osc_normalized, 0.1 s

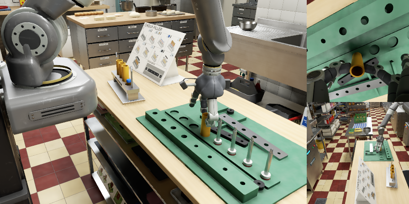R 552 -50 915, 0 0 -100, 46 89 0, 27, tips 0 -28 157, 30 115 164, 0 22 159, -30 115 165. Base. Camera -19 -650 1375, 46 78 -44, 86 -51 0

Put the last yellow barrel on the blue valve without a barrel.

[0.001, 0.000, 0.032, 0.000, 0.000, 0.000, 0.85, 0.000, 0.000, 0.000, 0.000, -0.015, 0.005, 0.000, -0.011, -0.002, 0.000, -0.015, 0.005, 0.000, 0.000, 0.000]
